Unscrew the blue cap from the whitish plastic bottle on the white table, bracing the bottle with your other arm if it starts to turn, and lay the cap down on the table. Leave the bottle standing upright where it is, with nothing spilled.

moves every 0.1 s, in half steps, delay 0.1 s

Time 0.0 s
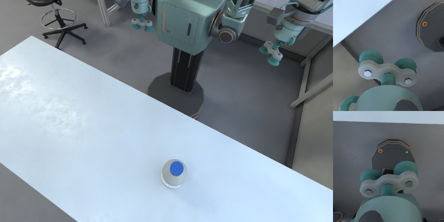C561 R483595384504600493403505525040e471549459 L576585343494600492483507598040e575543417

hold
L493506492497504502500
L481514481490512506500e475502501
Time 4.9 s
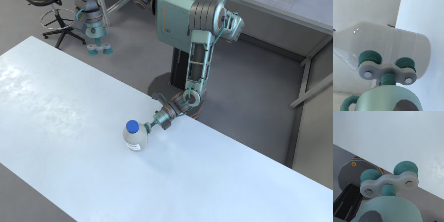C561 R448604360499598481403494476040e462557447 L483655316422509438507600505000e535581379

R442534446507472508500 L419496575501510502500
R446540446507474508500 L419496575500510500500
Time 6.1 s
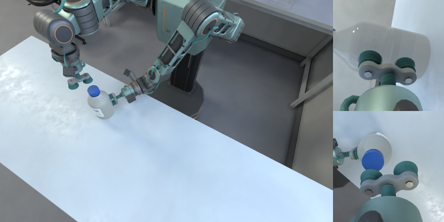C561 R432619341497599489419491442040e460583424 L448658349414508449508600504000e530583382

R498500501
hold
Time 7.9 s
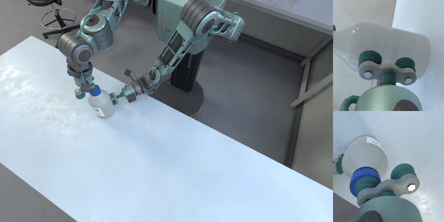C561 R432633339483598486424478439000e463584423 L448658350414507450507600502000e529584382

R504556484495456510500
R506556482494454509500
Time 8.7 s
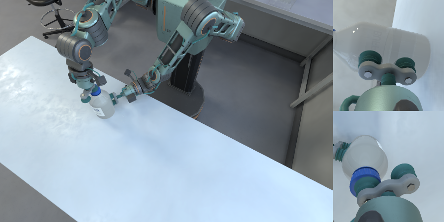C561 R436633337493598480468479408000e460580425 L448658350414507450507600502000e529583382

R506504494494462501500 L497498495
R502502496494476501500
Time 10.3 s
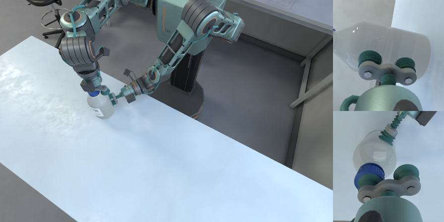C561 R444632343501600500599499489000e458585423 L447658349414509450508600503000e530582383

R493500523500388496500
R487500522501388497500
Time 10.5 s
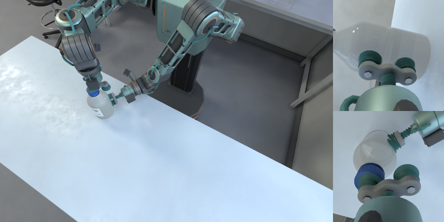C561 R444632345501600500596499528000e456585423 L447658349414509450508600504000e530582382

R485498521501388497500
R481498519502388496500e462540490
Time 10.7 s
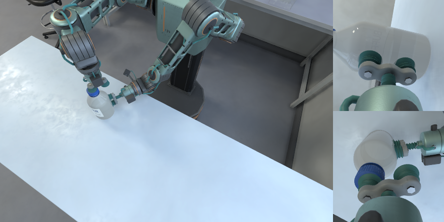C561 R443632347501600501578499563000e454586424 L447658349414509450508600504000e531582382

R478500513503388498500e461548489
R475502508502388499500e467548487
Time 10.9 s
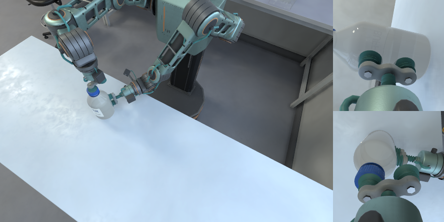C561 R441632348501600501547499588000e451589423 L447658349414509450508600504000e531582382

R475500506502388499500e476536491
R478500502503388501500e487526494
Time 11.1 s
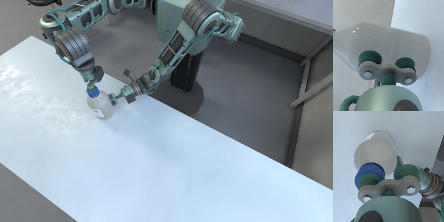C561 R438632349500600501510499600000e448594422 L447658348414509450508600504000e531582382

R477500497503388501500e495516496
R480500491503388501500e500510496
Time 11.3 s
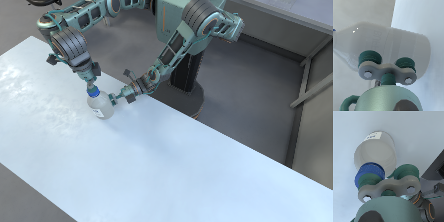C561 R436632349500600501470499595000e446596421 L447658349414509450508600504000e531582382

R481500488502392503500e501512495
R488500488500412504500e505514492
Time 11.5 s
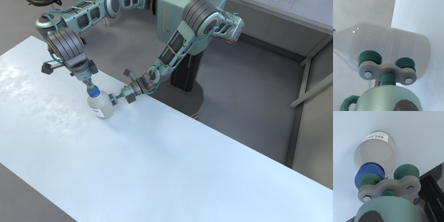C561 R434632348500600501436499577000e445597421 L448658349414509450508600504000e531582382

R493498492500438504500e506506494
R497490495502466503500e508498498
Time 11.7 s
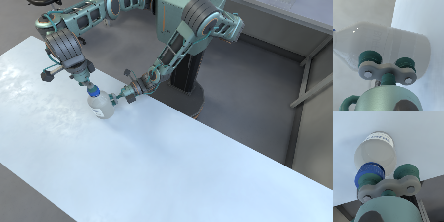C561 R433632347500600500417499555000e445599421 L448658349414508450507600504000e530583382

R499482498
R501486502
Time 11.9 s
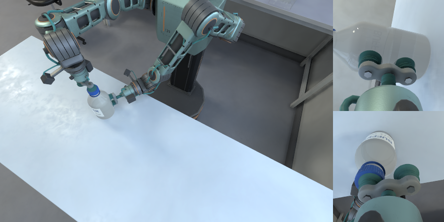C561 R433630346500600501412500547000e445599420 L448658349414508450507600504000e530583382

hold
hold
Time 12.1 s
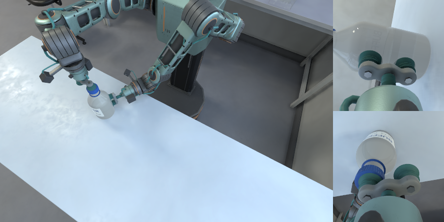C561 R433629346500600501412500547000e445598421 L448658349414508450507600504000e530583382

hold
R498488501 L500498500
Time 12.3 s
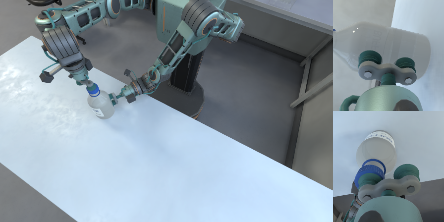C561 R433629346500600501412500547000e445598421 L448658349414508450508600504000e530583382

R500476500e510488501 L500496500
R500474500e511484503 L506490494
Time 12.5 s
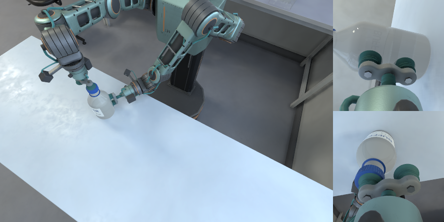C561 R433628346500600501412500547000e446598421 L448658349414509450508600504000e530582382

R501480502501500506500e511484503 L516484488500498500500
R501484502502500508500e511486503 L530484472
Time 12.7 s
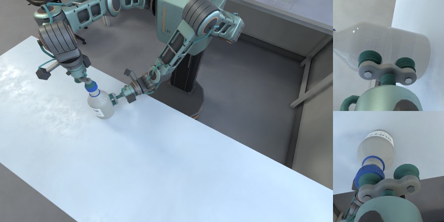C561 R433625346500600501412500547000e446596421 L448657348414509450508600504000e531582382

R500486500e511486503 L543486460501496502500
R500506500e510488501 L559490443501492502500
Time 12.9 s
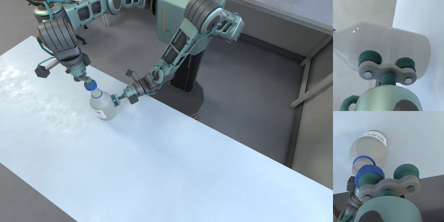C561 R433623346499600501412499547000e447594422 L452655345414509449508600504000e532580382

R500534500503498505500e505492504 L574496432501490502500
R500566500e505504497 L580500424500490500500
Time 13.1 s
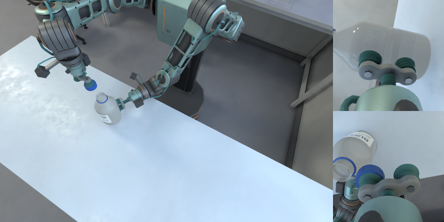C561 R433625346498600501412498547000e447593422 L459655339416509446507600505000e534579382

R500590500501500506500 L580500424500490500500
R500602500 L580500424500490500500
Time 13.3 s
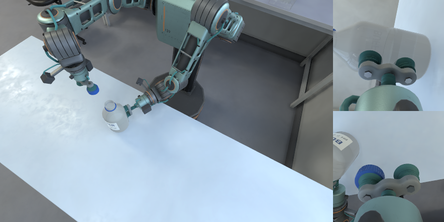C561 R433632346498600501412498547000e448593422 L467655331418509444508600505000e536578380

R501602502 L579500426500490500500
R501602502 L581498425501490502500
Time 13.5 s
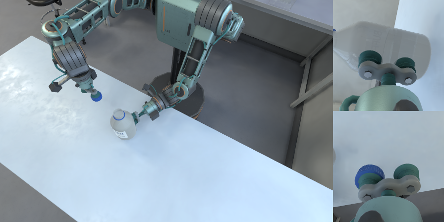C561 R433643346497600501412497547000e449595421 L476655323420509441508600505000e539579378

R499600503 L579498426499490503500e530514468
R498590501 L580498424498490501500
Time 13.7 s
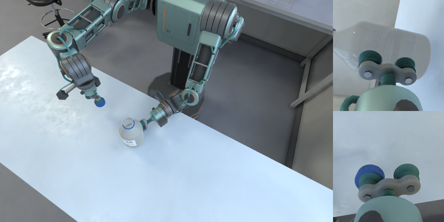C561 R433654346498600501412497547000e450598419 L484655315422509438507600506000e543580374

R500578500 L578500425500490500500
R500554500 L579500426500490500500
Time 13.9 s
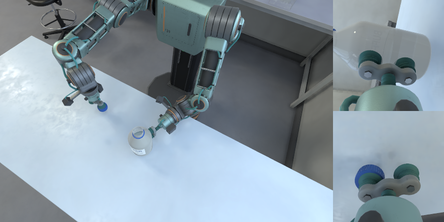C561 R433663346498600501412498547000e452602417 L492655307424509435507600506000e546581371

R501534502 L579498426500490500500
R499522503 L581498425500490500500e542518470
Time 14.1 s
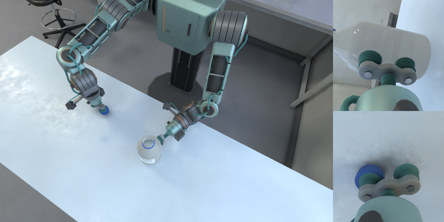C561 R433668346498600501412497547000e454605415 L501655300427509432507600506000e551583368

R499518503500500500530 L578498427501492502500e539520472
R500512500 L568502438499494503500
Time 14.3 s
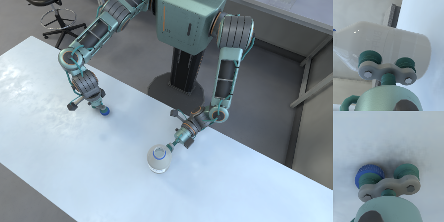C561 R433671346498600501412498547000e455606415 L509655292429509430507600506000e555584364

R498502501 L553508452498494501500
R500490500 L536516467
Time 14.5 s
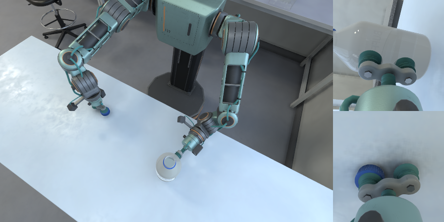C561 R433671346499600500412499547040e454606415 L516655286430508429506600506000e559587362

R500480500 L520516479500498500500
R500482500 L509510492
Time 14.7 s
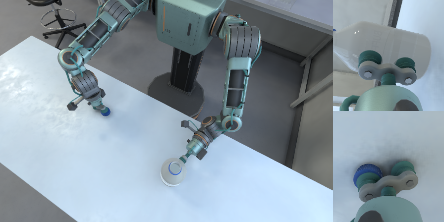C561 R433670346498600500412498547040e454606415 L519657282431509428506600506000e562589359

hold
L500502500
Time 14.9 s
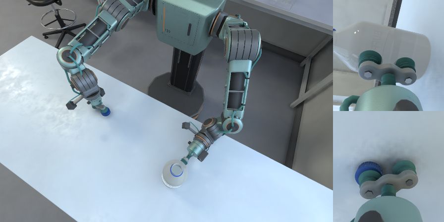C561 R433668346498600501412498547040e454605415 L520658282432508428506600505000e562591358

L500502500
hold
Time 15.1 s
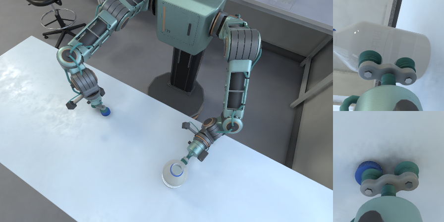C561 R433668346498600501412498547040e454605415 L520658282432508427506600505000e562591358

Re511482503
Re518466506
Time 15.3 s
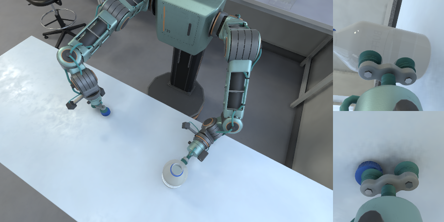C561 R433668346498600501412498547040e454605415 L520658282432508427506600505000e562591358

Re520460509
Re515464510
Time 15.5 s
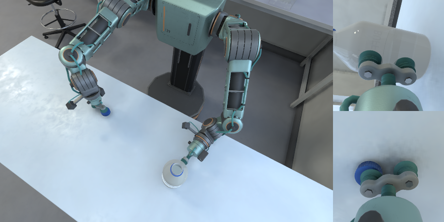C561 R433668346498600501412498547040e456602416 L520658282432508427506600505000e562591358

Re511468510
R499500498e506470510
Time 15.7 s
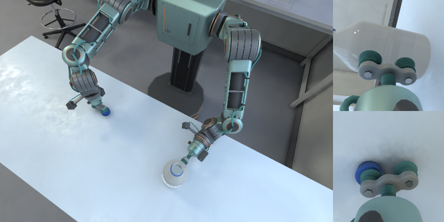C561 R433668346498600501412498547040e457598417 L520658282432508427506600505000e562591358

Re502474511
R500500500501500502500e502476511
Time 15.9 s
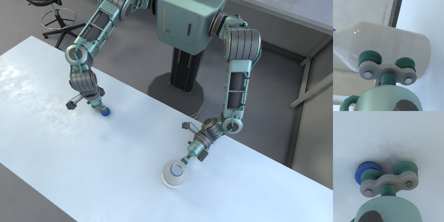C561 R433668346498600501412498547040e458595418 L520658282432508427506600505000e562591358

R500500500e498482508
Re495486508
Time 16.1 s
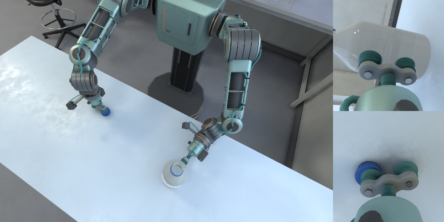C561 R433668346498600501412497547040e458593419 L520658282432508427506600505000e562591358

L500502500503500498530
R500490500490500503500
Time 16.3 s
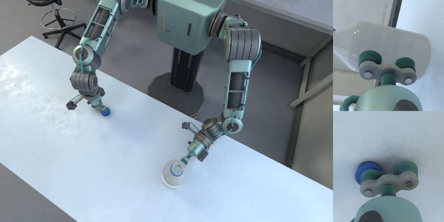C561 R433668346498600501412497547040e457591420 L520658282432508427506600505000e562591358

R500476500480500505500e508450525
R501452502462500511500e518418545 L504504502503500501500
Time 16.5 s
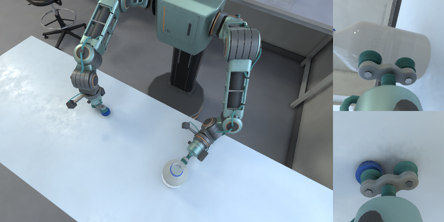C561 R433667346496600497412498547040e458589420 L520658282432508427506600505040e562590358

R502434503448500515500 L505500504
R502422511439500518500 L511496514503500498500
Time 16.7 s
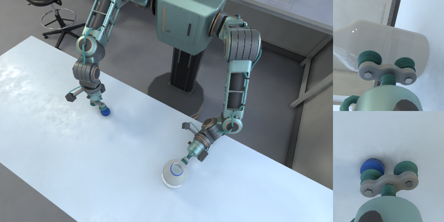C561 R433662346492598482412502547040e459582425 L520659282432509427506600506040e562591358

R504422514436498518500 L518492522508500493500
R506424517436498518500e526424573 L528480530514500485500
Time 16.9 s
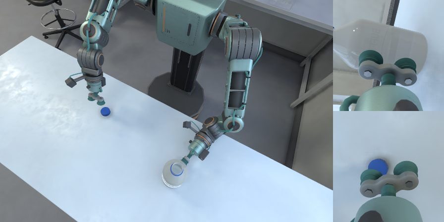C561 R433653347486591461411506546040e463571432 L521658284432510428507599508040e563590359

R505428520438500517500e516436572 L534464538520500479500
R505442520449500512500 L532446537524500478500
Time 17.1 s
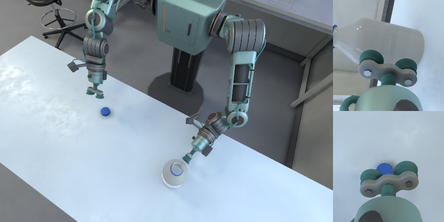C561 R434646349481579441411511543040e466563440 L525656287433519428513598513040e563585361

R504458519463498508500 L528434530526500477500e485414577
R502478508480500505500 L520430518527500475500
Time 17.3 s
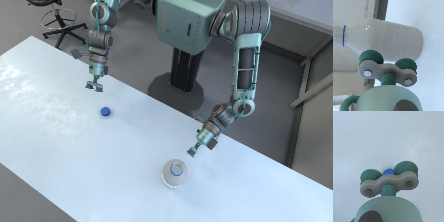C561 R434640352478567429410515541040e468558446 L528650291435530431520595522040e563575368

R500494500492500502500 L514428512525500476500
R499500498 L509438506521500480500
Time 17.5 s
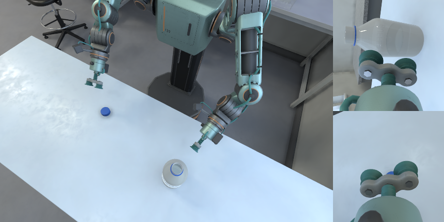C561 R435638352477562425410515540040e468556448 L530642293438542434529591530040e561567376

L505456504515498486500
L501476502509500492500
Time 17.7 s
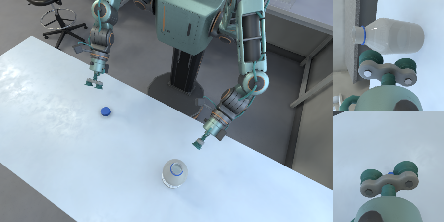C561 R434638352477562425410515540040e468556448 L531636293441550437535586537040e560562383

L501492502
L500498500500500500500
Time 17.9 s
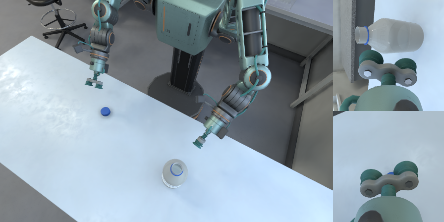C561 R434638352477562425410515540040e468556448 L531634294442553439536585539040e559560385

hold
hold
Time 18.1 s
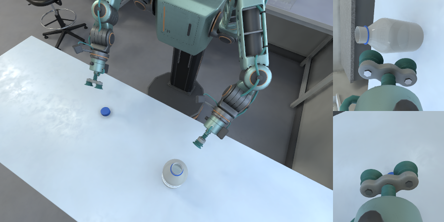C561 R434638352477562425410515540040e468556448 L531634294442553438536585539040e559560385

hold
hold
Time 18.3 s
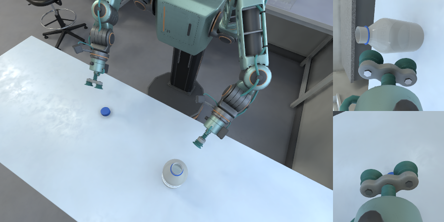C561 R434638352477562425410515540040e468556448 L531634294442553438536585539040e559560385

hold
hold
